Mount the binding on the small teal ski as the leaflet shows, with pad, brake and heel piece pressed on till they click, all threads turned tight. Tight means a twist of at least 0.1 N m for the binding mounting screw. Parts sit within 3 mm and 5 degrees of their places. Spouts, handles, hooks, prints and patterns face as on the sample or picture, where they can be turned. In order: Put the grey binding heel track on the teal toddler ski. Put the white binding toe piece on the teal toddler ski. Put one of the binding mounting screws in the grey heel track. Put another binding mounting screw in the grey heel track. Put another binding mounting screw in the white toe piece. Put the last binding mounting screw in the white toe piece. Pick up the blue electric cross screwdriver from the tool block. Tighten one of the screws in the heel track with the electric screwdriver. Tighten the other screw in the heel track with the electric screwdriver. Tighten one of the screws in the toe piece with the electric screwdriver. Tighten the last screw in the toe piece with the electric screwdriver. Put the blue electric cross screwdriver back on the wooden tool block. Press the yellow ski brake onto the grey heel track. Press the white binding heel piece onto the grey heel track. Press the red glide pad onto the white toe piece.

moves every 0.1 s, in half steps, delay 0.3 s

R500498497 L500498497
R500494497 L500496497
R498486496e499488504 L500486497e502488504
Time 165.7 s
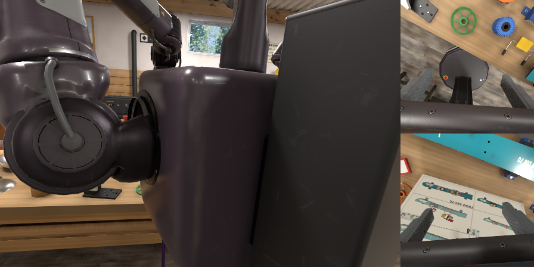C514 R591534459500600500415500448110e604461384 L475536398500600500585500552110e448448321

R498472496e500474503 L498474496e502474504
R500460497e499464504 L498462496e500462503
R500452497e496458504 L498452496e503460503
R498450496e494456503 L500448497e504458501
R498452496e494456503 L500452497e503458503
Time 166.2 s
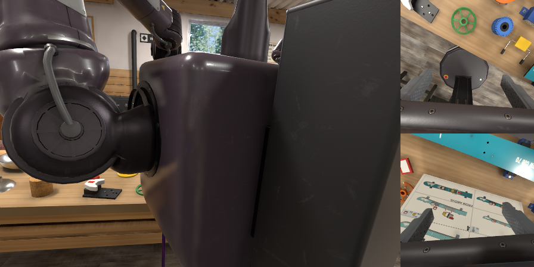C514 R591529459500600500415500448110e604455384 L475531398500600500585500552110e448443321

R500456497e497458506 L500458497e502458504
R500458497e499460504 L500460497e502460504
R500458497e499460504 L500460497e502460504
R500456497e499460504 L498458496e502460504
R500458497e499460504 L498458496e502460504
